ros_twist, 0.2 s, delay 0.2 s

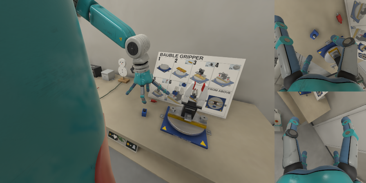R 329 -370 432, 57 50 -66, 73 -67 13, 126, tips 0 -73 123, 72 0 123, 0 72 123, -72 0 123. L 337 361 120, 17 -9 -98, 71 71 6, 74, tips 0 44 123, 96 0 109, 0 -43 123, -97 0 108. Base. Head 60 33. Camera 120 77 371, 42 72 -54, 86 -51 0

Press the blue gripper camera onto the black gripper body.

right_twist: {linear: {x: 0.000, y: 0.000, z: 0.000}, angular: {x: 0.00, y: 0.00, z: 0.00}}
right_gripper: {position: 0.126}
right_thumb: {thumb_x: 0.000, thumb_y: 0.000, thumb_z: 0.000}
right_index: {index_x: 0.000, index_y: 0.000, index_z: 0.000}
right_middle: {middle_x: 0.000, middle_y: 0.000, middle_z: 0.000}
right_ring: {ring_x: 0.000, ring_y: 0.000, ring_z: 0.000}
left_twist: {linear: {x: -0.001, y: -0.002, z: -0.045}, angular: {x: -0.03, y: -0.01, z: 0.01}}
left_gripper: {position: 0.074}
left_thumb: {thumb_x: 0.000, thumb_y: 0.000, thumb_z: 0.000}
left_index: {index_x: 0.000, index_y: 0.000, index_z: 0.000}
left_middle: {middle_x: 0.000, middle_y: 0.000, middle_z: 0.000}
left_ring: {ring_x: 0.000, ring_y: 0.000, ring_z: 0.000}
cmd_vel: {linear: {x: 0.000, y: 0.000}, angular: {z: 0.00}}
head: {pan: 0.00, tilt: 0.00}
